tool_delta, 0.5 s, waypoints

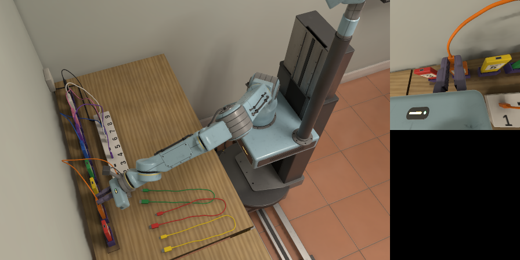R -318 1151 569, -87 34 -36, -38 1 93, 11. Base. Camera 1303, 0 80 60, 100 0 0

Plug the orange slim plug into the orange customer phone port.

R491503504500500500489 B500500500
